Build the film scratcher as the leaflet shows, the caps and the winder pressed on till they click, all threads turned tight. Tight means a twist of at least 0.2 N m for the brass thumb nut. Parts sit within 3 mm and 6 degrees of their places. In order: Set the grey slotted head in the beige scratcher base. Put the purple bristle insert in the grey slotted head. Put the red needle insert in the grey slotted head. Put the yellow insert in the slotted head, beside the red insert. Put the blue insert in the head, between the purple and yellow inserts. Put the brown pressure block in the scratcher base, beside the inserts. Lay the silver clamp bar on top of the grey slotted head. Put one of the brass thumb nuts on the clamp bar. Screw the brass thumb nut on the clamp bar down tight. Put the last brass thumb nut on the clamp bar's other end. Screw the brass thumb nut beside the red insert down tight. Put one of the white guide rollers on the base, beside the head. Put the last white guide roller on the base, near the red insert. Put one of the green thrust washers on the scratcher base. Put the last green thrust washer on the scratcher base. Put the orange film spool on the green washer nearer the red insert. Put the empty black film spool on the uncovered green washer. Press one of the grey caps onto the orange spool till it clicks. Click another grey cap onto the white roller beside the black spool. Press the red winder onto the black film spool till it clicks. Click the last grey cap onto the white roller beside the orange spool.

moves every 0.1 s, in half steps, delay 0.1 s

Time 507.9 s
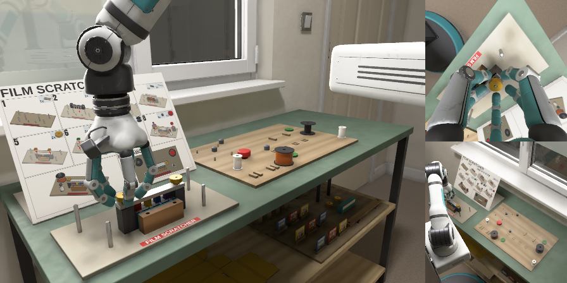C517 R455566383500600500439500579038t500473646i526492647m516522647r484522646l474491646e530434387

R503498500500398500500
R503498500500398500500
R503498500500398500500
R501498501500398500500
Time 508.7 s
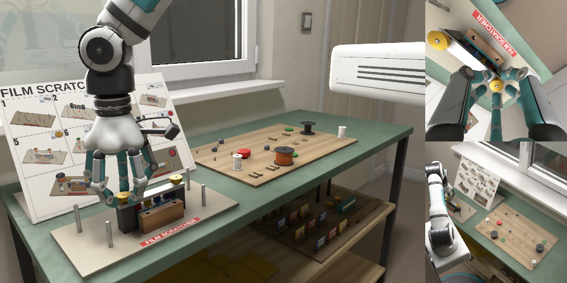C517 R455566383500600500419500441038t500473646i526492647m516522647r484522646l474491646e531434387

R503498500500398500500
R503496500500398500500
R503496500500398500500
R503498500500398500500
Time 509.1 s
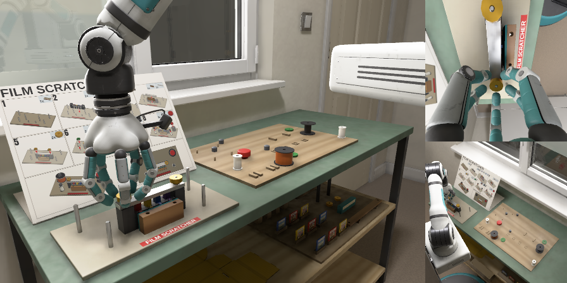C517 R455566383500600500483500401038t500473646i526492647m516522647r484522646l474491646e531434387

R503498500500398500500
R501498499500398500500
R501498499500398500500
R503498500500396500500
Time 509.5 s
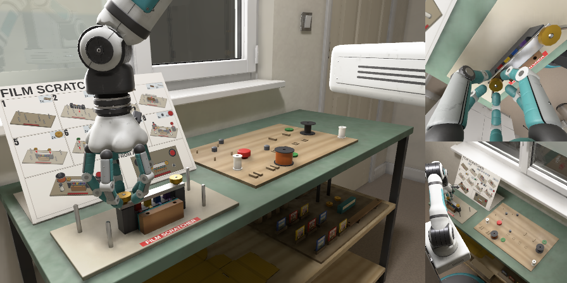C517 R455566383500600500556500417038t500473646i526492647m516522647r484522646l474491646e531434387

R501498501500396500500
R501498501499410501500
R503498500499450501500
hold
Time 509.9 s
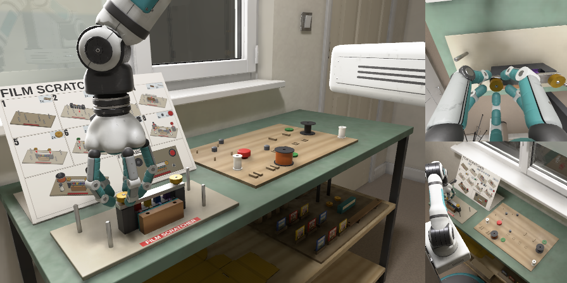C517 R455566383500600500597500477038t500473646i526492647m516522647r484522646l474491646e530434387

R503498500501498501500
hold
hold
R501498499500502500500t500502500i498501500m499498500r501499500l501501500
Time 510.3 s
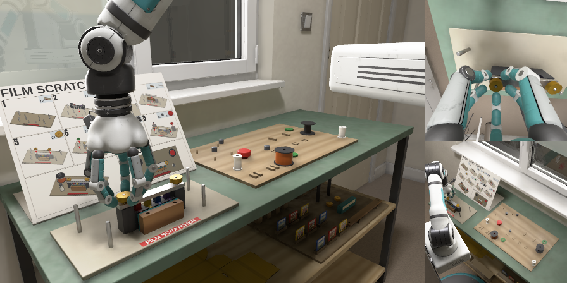C517 R455566383500600500599500484038t500473646i526492647m516522647r484522646l474491646e531434387

R503498500500504500500t500505500i495502500m497496500r502497500l504501500
R503498500500506500500
R501498501500506500500t500505500i495502500m497496500r502496500l504501500
R500498500500508500500t500505500i495501500m497496500r502496500l504501500
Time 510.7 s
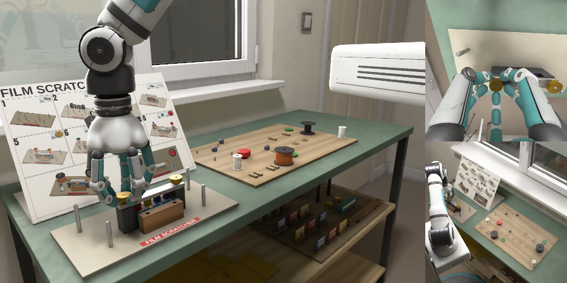C517 R455566383500600500598500482032t500477646i522493647m514519647r486520646l477492646e531434387

R503498500500518500500t500505500i495501500m497496500r502496500l504502500
R503498500500550500500t500505500i495502500m498498500r503496500l504502500
R503498500500584500500t500500499i499500499m500500499r503496500l504502500
R503498500500600500500t500503498i495502497m497496497r502497498l503501498
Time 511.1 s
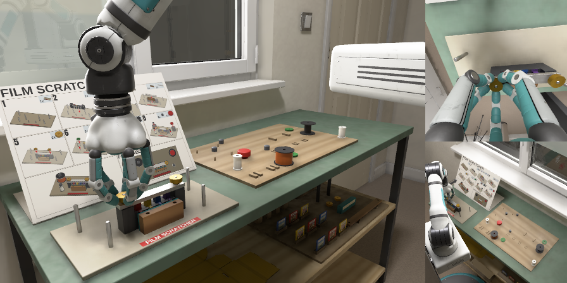C517 R455566383500600500593500463024t500481647i518494648m512516647r487517647l480494647e531434387

R501498499500604500500t500508496i488504493m492489494r506491494l510503495
R501498499500604500500t500514493i481507489m488484490r510486490l516504490
R501498499500604500500t500515492i479508487m487483488r511484488l518505489
R501496499500604500500i480508488r511484489l517505490
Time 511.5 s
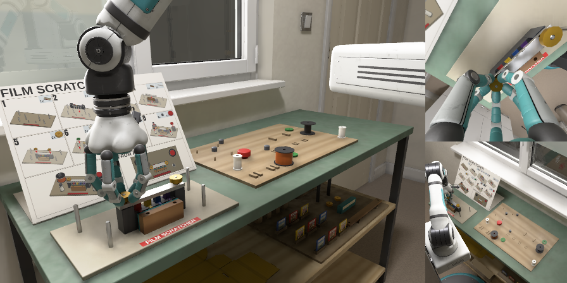C517 R455566383500600500541500409022t500482646i518494647m512515647r489516646l482494646e530434387

R501496499501602501500r510485490
R501496499501602501500i480507488
R501496499499604501500
R500496500499604501500
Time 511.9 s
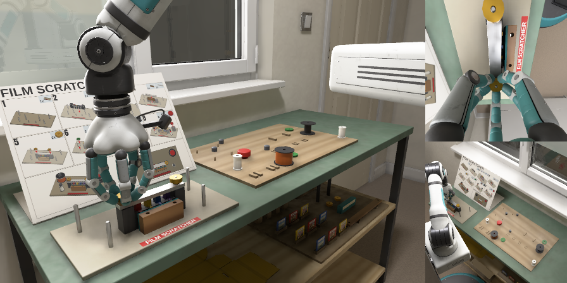C517 R455566383500600501466501406021t500482646i517494647m511514646r489515646l483494646e530434387

R500496500500604500500
R500496500500604500500
R500496500501602501500
R501496501501602501500
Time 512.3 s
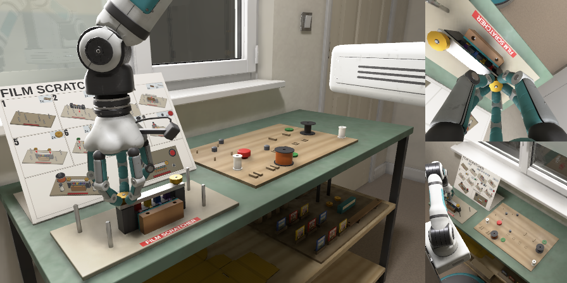C517 R455566383501600500409501458021t500482646i517494647m511514646r489515646l483494646e530434387

R501496501500604500500
R501496501499604501500
R501496501501604501500
R501496501501604501500
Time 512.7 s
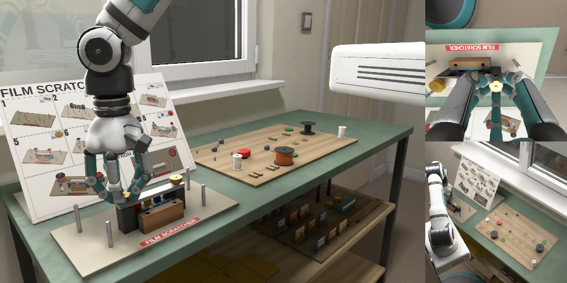C517 R455566383500600500406500533021t500482646i517494647m511514646r489515646l483494646e530434387

R500496500500602500500
R501496501500602500500
R501496501500604500500
R501496501501600501500
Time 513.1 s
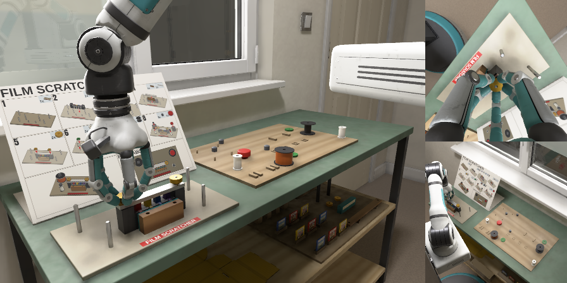C517 R455566383501600500456500590021t500482646i517493647m512514646r489516646l482495646e530434387

R501496501501564501500m485487489r508483490l518501490
R503496500500524500500i484512489m483489490r506482490l519498490
Ri484513489m482490490r505482490l520496490
hold
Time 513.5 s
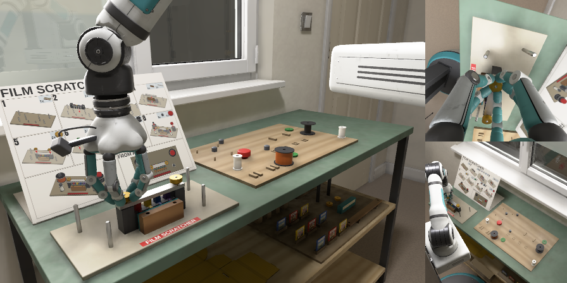C517 R455566383500600500502500600021t500482646i515490646m514511646r491517646l481498646e530434387

R503496500500502500500i485514489m482490489r505481490l520495489
R503496500500516500500
R503496500501530501500
R504496501501536501500i485514489m482490489l521496489
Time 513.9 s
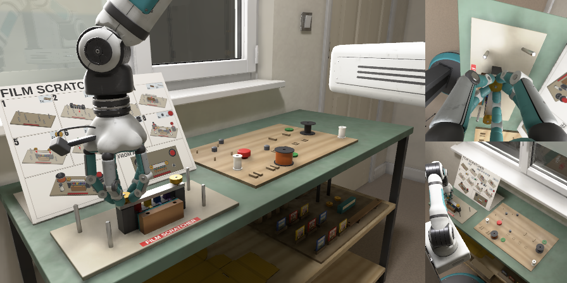C517 R455566383501600500507500600020t500482646i515492646m512512646r490516646l481496646e530434387

R503496500500536500500
R503496500500532500500m482491489r505481489l521495489
R503496500500524500500
R503496500500514500500t501514492i485514489m481491489l522494489
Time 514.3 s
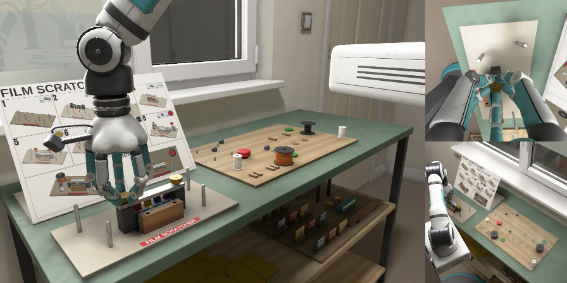C517 R455566383500600500531500595020t500482646i515492646m512512646r490516646l481496646e530434387

hold
hold
R503496500500518500500i485514489m480492489l522494488
R503496500500532500500
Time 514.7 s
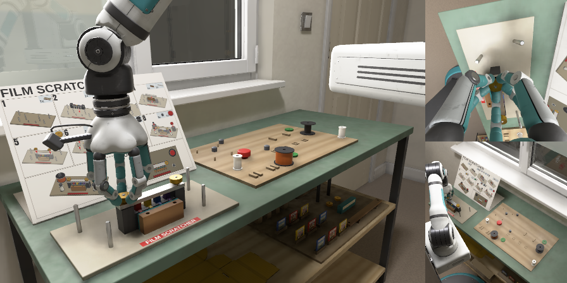C517 R455566383500600500536500593020t500482646i516493646m512513646r489515646l481495646e530434387

R504496498500538500500
R506496500500538500500i486513490l517506490
R508496500500532500500t501513493i488512491m481491489r507479488l508513495
R508496500500524500500t501512493i488511491l510516493
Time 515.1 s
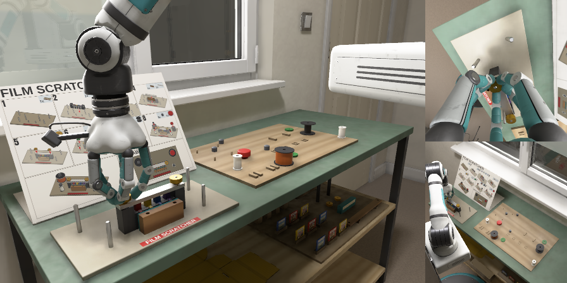C517 R454566383500600500557500582021t500483646i514495646m511513646r488517646l490484642e530434387

R508496500500514500500
Rt501512494i489512492m479492489r505476488l512512492
hold
hold
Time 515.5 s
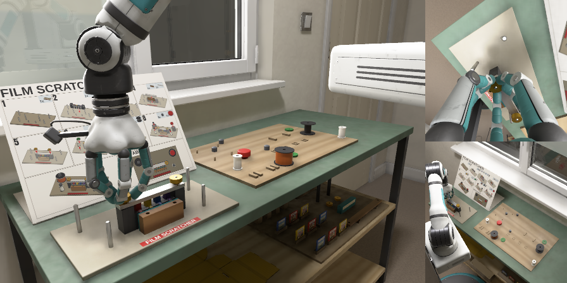C517 R454566383499600500566501576021t500484645i514495645m512513646r489519647l488487644e530434387

Rt500506497i494505496m492494495r504488494l507506496
Rt500500499i499497500m500499500r501500500l500501500
Rt500499500i500497500m501500500r500501500l499500500
Rt500500499i500497500m499502500
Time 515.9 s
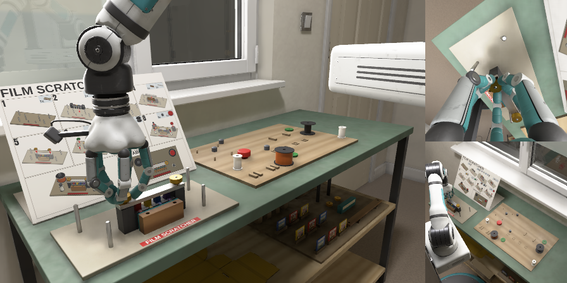C517 R454566383499600500566501575022t500483646i516497646m513512647r490520647l488486644e531434387

Rt500500499r498500500l499501500
Rt500500499i499499499m499502499r498501500l499501500
Rt500496499i503498499m502505499r496504500l495500500
Rt500493500i508497499m503508499r496504500l489501501
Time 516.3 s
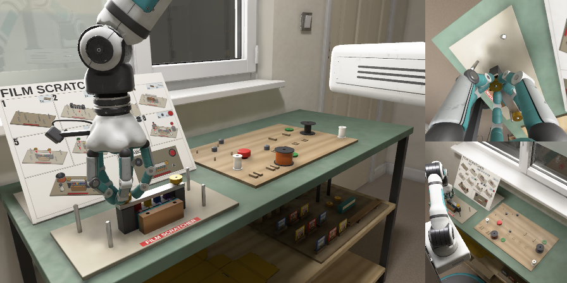C517 R455566383500600500566500575026t500480646i518494647m514515647r488520647l486485644e531434387

Rt500492500i510496499r497502500l487505502
Rt500496501i507498501m501504501r498500500l492505502
Ri503499501r499499500
Rl500502501
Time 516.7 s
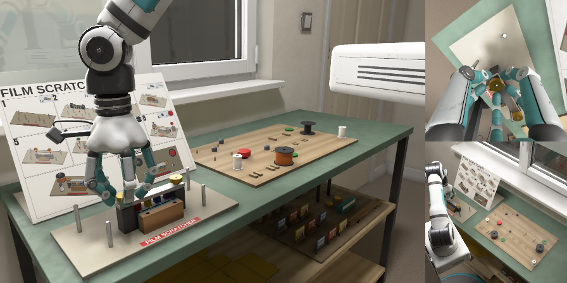C517 R455566383500600500566500575039t500473646i526491646m516522646r484523647l474489646e531434387

hold
Ri499501500
hold
R503492500t500496500i503499500m502503500r498502500l497499500
R503478500t500495500i504499500m503504500r497503500l495499500
R506460503
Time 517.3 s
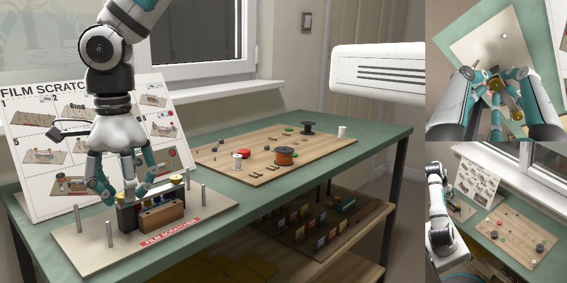C517 R455565383500600500566500575042t500471647i527491646m517523647r483523647l473491647e531434387

R512444511
R528446522500498500500
R545464537500494500500
R563482556501492499500
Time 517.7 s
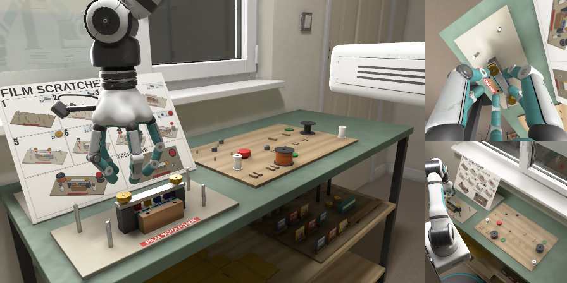C517 R459555387499600500565501576048t500468647i530490646m519526647r481525647l470490647e536426388

R579494571501492499500
R591498581500492500500
R595498585500490500500
R597498587501488499500
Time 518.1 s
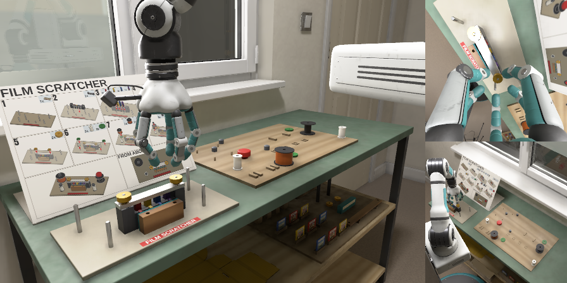C517 R476554402499600500560501580048t500468647i530490646m519526647r481525647l469490647e544416395

R600498586501490499500
R600498586500490500500
R598498585500490500500
R598498585501490499500
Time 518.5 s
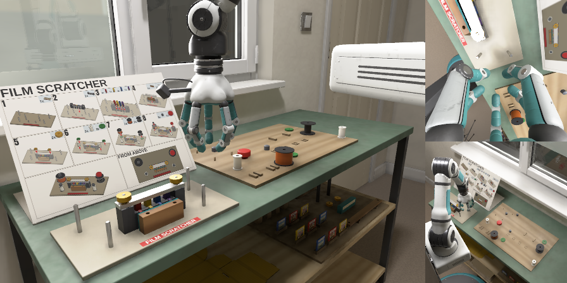C517 R498554422499600500553501585048t500468647i530490646m519526647r481525647l469490647e554408404

R598498585501488499500
R598498588501488499500
R598498588501490499500
R597498587501490499500
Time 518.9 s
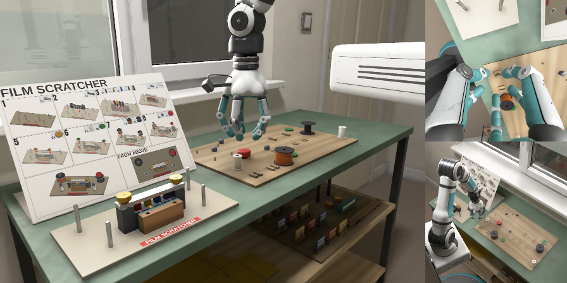C517 R519554441499600499546501589048t500468647i530490646m519526647r481525647l469490647e564404414

R597498587501490499500
R597498587501490499500
R600500586501490499500
R598500588501488499500
